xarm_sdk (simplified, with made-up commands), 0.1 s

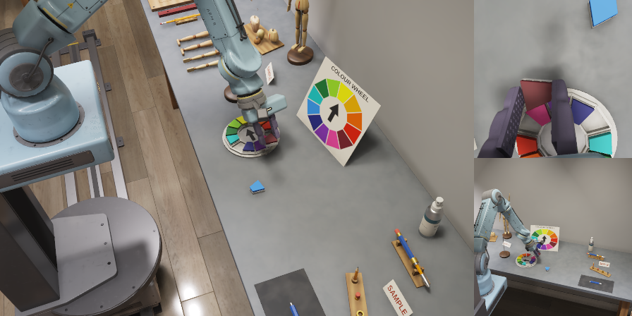R 536 -172 723, 9 -49 -87, -98 -18 0, 29. Camera 271 -939 1576, 16 64 -75, 95 -32 -7
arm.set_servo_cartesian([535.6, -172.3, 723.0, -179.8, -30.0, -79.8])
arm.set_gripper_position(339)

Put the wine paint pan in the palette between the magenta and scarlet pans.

arm.set_servo_cartesian([543.4, -153.2, 720.2, -179.8, -30.0, -89.1])
arm.set_gripper_position(283)
